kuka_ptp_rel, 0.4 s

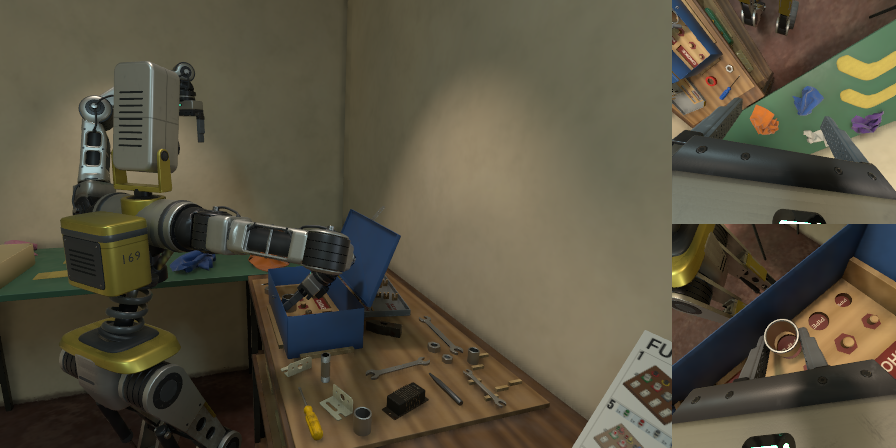R joints 79 94 -100 115 -51 70 -97, 272 -288 82, -17 69 -71, 97 24 0, 41. L joints 165 18 -137 63 -26 115 -150, 361 182 536, 0 0 -100, 0 100 0, 110. Torso joints 396. Base. Camera -601 -870 549, 87 44 -22, 45 -89 2

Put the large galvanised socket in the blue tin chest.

R: PTP_REL {A1 -2.25, A2 -1.73, A3 -1.83, A4 -1.79, A5 -0.29, A6 -2.94, A7 -2.70}
R: GRIP(30.8)
L: PTP_REL {A1 -0.09, A2 -0.05, A3 0.00, A4 -0.10, A5 -0.01, A6 0.01, A7 -0.04}
